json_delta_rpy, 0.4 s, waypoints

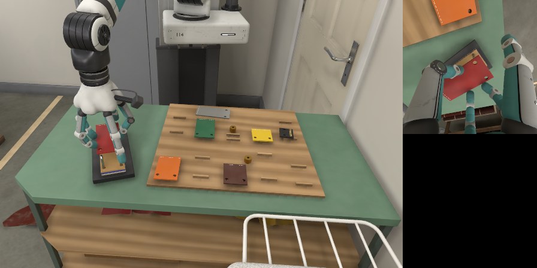R 690 -263 98, 0 0 -100, 18 -98 0, 51, tips 0 -33 145, 91 -30 145, 19 28 145, -19 28 146, -89 -29 145. Base. Camera 1319 -119 540, -81 12 -57, 12 99 3

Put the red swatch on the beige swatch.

{"arm": {"position": {"x": 0.3, "y": -0.2, "z": -7.6}, "rotation": {"roll": 0.2, "pitch": 0.2, "yaw": -0.1}, "grip": 0.23, "thumb": {"thumb_x": 0.0, "thumb_y": 5.2, "thumb_z": -2.0}, "index": {"index_x": -0.4, "index_y": 0.0, "index_z": 0.2}, "middle": {"middle_x": -1.1, "middle_y": -3.2, "middle_z": -1.2}, "ring": {"ring_x": 0.2, "ring_y": -2.5, "ring_z": -0.8}, "little": {"little_x": 0.3, "little_y": 0.2, "little_z": 0.2}}, "base": {"forward": 0.4, "left": -0.6, "turn_left": 0.0}}
